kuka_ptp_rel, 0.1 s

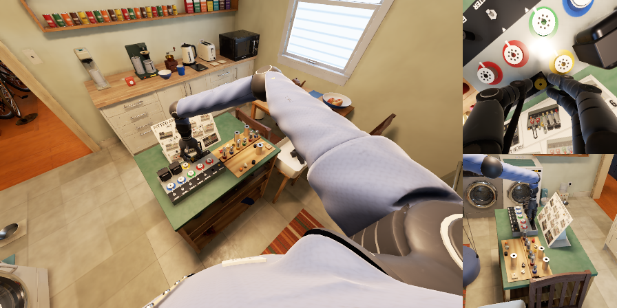R joints 87 12 -112 77 -66 2 81, 837 39 932, -1 0 -100, 25 97 0, 27, tips 0 -25 177, 15 24 178, -15 24 178. Torso joints 902. Base. Head -17 49. Camera 150 -11 1718, 62 -20 -76, -29 -96 1

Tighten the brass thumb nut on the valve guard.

PTP_REL {A1 0.02, A2 -0.01, A3 -0.06, A4 0.03, A5 0.05, A6 -0.04, A7 -0.39}
GRIP(26.8)
